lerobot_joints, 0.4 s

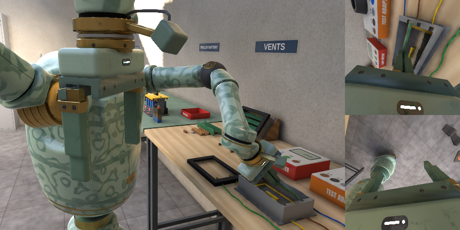R joints 20 129 -3 107 164 -107 45, 351 -449 323, 0 0 -100, 0 -100 0, 110. L joints 109 -8 -124 73 -138 103 2, 588 43 85, 50 50 -71, -55 -44 -70, 3. Torso joints 304. Base. Camera 517 -727 443, -29 93 -23, 95 30 2
{"right_j1.pos": 19.8, "right_j2.pos": 129.3, "right_j3.pos": -2.7, "right_j4.pos": 107.0, "right_j5.pos": 163.9, "right_j6.pos": -107.0, "right_j7.pos": 45.5, "right_grip.pos": 100, "left_j1.pos": 109.4, "left_j2.pos": -8.0, "left_j3.pos": -124.0, "left_j4.pos": 73.1, "left_j5.pos": -138.5, "left_j6.pos": 103.5, "left_j7.pos": 1.8, "left_grip.pos": 3, "t1.pos": 304.0, "forward.pos": 0.0, "left.pos": 0.0, "turn_left.pos": 0.0}

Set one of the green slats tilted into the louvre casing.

{"right_j1.pos": 19.8, "right_j2.pos": 129.3, "right_j3.pos": -2.7, "right_j4.pos": 107.0, "right_j5.pos": 163.9, "right_j6.pos": -107.0, "right_j7.pos": 45.5, "right_grip.pos": 100, "left_j1.pos": 107.5, "left_j2.pos": -7.6, "left_j3.pos": -124.8, "left_j4.pos": 70.9, "left_j5.pos": -139.6, "left_j6.pos": 101.4, "left_j7.pos": 2.3, "left_grip.pos": 0, "t1.pos": 304.0, "forward.pos": 0.0, "left.pos": 0.0, "turn_left.pos": 0.0}
